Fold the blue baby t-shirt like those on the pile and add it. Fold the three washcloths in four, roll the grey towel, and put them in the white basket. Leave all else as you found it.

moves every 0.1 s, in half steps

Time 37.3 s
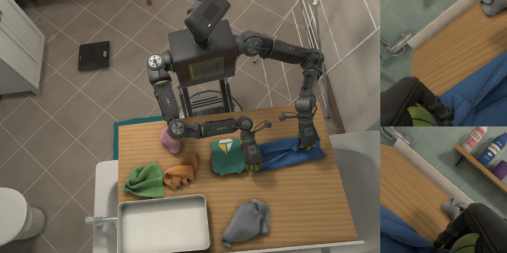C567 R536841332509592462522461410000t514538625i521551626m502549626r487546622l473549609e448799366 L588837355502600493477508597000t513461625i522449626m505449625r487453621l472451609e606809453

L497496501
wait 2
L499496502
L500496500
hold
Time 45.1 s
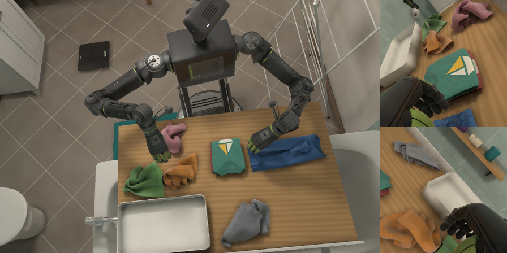C567 R434804344500600500539500408060t515509624i521584625m504584625r487585622l472587609e359783396 L538822355500600500593500536039t515480624i521426625m504426625r487424622l472423609e591812418

hold
hold
R502498501
R504498502 L502500501
L504500502
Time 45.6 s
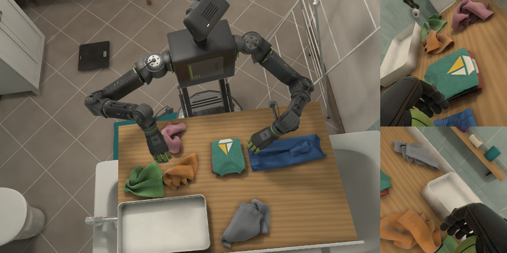C567 R434804344500600500539500408060t515509624i521584625m504584625r487585622l472587609e359783396 L538823355500600500593500536039t515480624i521426625m504426625r487424622l472423609e591812418

hold
hold
hold
B500503495
B500513481
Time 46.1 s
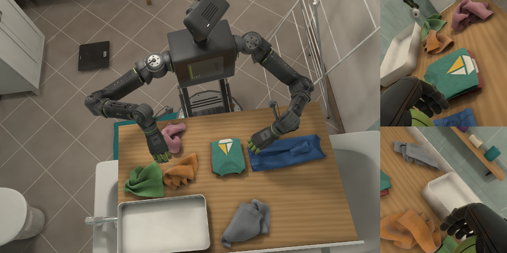C567 R434804345500600500539500408060t515509624i521584625m504584625r487585622l472587609e359783397 L538823355500600500593500536039t515480624i521426625m504426625r487424622l472423609e591812417

B501526464
B502535450
B503538446
B502535450
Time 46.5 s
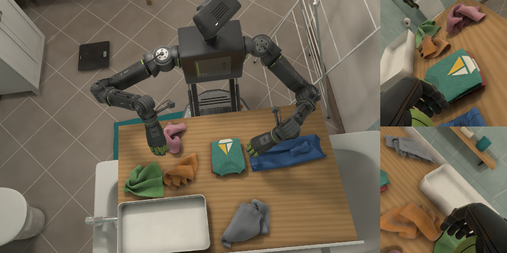C567 R433804353500600499526499403060t515509624i521584625m504584625r487585622l472587609e365783414 L537823350500600500597500523039t515480624i521426625m504426625r487424622l472423609e598812404

B501526463
R490502501501500498500 B501513481
hold
hold
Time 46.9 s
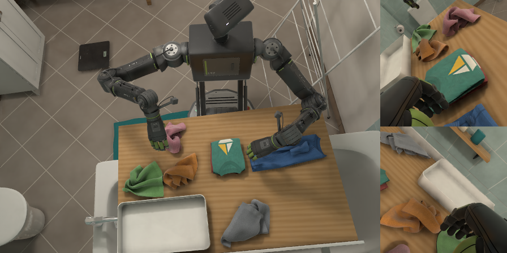C567 R433804358500600500519500402060t515509624i521584625m504584625r487585622l472587609e369783424 L537823346500600500599500515039t515480624i521426625m504426625r487424622l472423609e601812396

hold
hold
hold
hold
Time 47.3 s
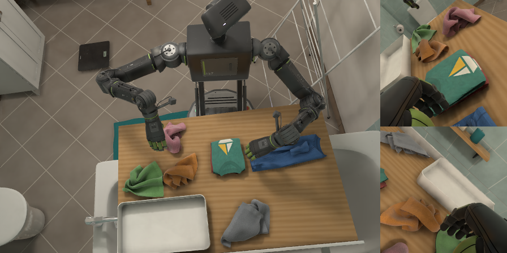C567 R432804357500600500519500402060t515509624i521584625m504584625r487585622l472587609e369783424 L535823346500600500599500516039t515480624i521426625m504426625r487424622l472423609e600812396

hold
hold
L501512503
L504528502
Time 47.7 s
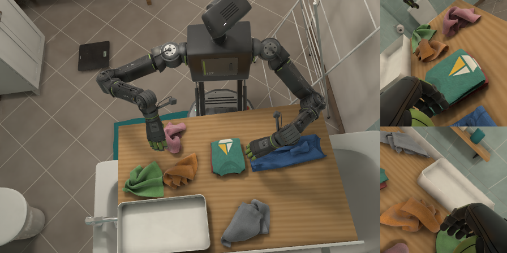C567 R432804357500600500519500402060t515509624i521584625m504584625r487585622l472587609e369783424 L536824346500600500599500516039t515480624i521426625m504426625r487424622l472423609e601813397

L504534502
L504534502
L504534502
L504534502
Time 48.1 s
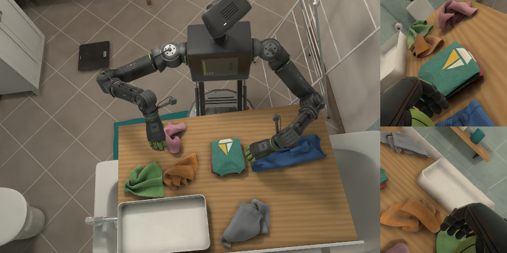C567 R432804357500600500519500402060t515509624i521584625m504584625r487585622l472587609e369783424 L536832346500600500599500516039t515480624i521426625m504426625r487424622l472423609e602816400

L504532502
L504532502
L502524501
L501516503
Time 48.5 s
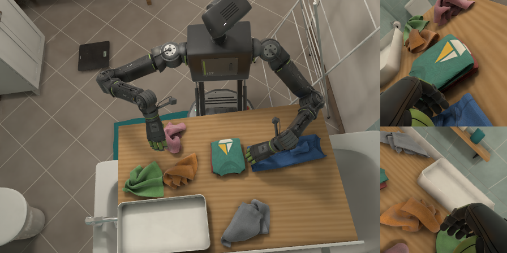C567 R432804357500600500519500402060t515509624i521584625m504584625r487585622l472587609e369783424 L537839346500600500599500516039t515480624i521426625m504426625r487424622l472423609e602819402

L501510503
L501510503
L501510503
L502510501
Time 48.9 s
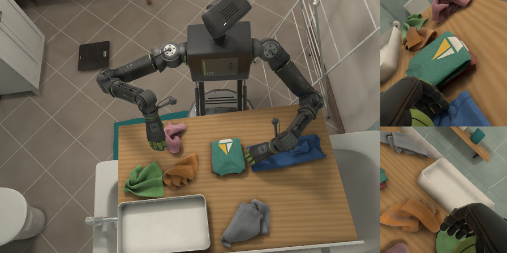C567 R432804357500600500519500402060t515509624i521584625m504584625r487585622l472587609e369783424 L537842347500600500599500516039t515480624i521426625m504426625r487424622l472423609e602820403

L500506500
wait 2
Li500499500
hold
L501500503t500500501m500499501
L501502503
hold
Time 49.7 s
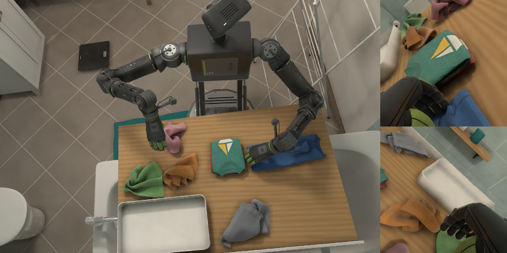C567 R432804357500600500519500402060t515509624i521584625m504584625r487585622l472587609e369783424 L537843346500600500599500516040t515480625i521426625m504426625r487425622l472423609e602821403

hold
L502504501
Lt500501500
hold
Lt500494499i500505500m500505500r500506500l500504500
L504502502
L505502503i500505500m500505500r500506500l500504500
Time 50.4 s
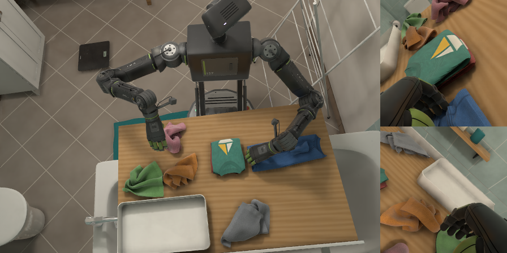C567 R432804357500600500519500402060t515509624i521584625m504584625r487585622l472587609e369783424 L537843346500600500599500516033t515477624i521429625m504429625r487429622l472426609e602821403

L507502504t500496500i500505500m500505500r500506500l500505500
L509502505t500497500i500505500m500505500r500506500l500505500
L509502505t500497500i500505500m500505500r500506500l500505500
L510502503t500497500i500505500m500505500r500506500l500505500
